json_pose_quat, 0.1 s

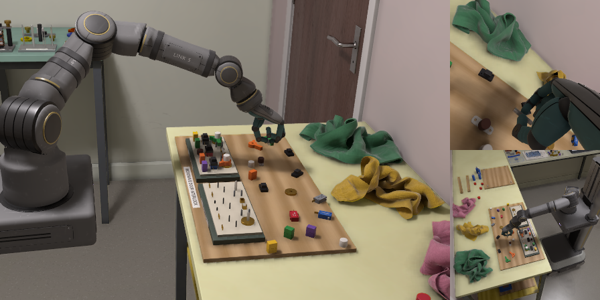R 607 121 74, 1 0 -100, 96 -28 0, 0, tips 15 32 90, 16 46 92, 6 37 56. Base. Camera 169 -1134 676, 23 88 -43, 97 -23 4
{"arm": {"position": [0.607, 0.121, 0.074], "rotation": [0.000, -0.800, -0.599, -0.004], "gripper": 0.000, "thumb": [0.015, 0.032, 0.090], "index": [0.016, 0.046, 0.092], "middle": [0.006, 0.037, 0.056]}, "base": [0.000, 0.000, 0.000]}

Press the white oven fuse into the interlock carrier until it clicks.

{"arm": {"position": [0.574, 0.064, 0.076], "rotation": [0.002, -0.784, -0.620, 0.001], "thumb": [0.015, 0.033, 0.089], "index": [0.016, 0.044, 0.090], "middle": [0.005, 0.037, 0.057]}}
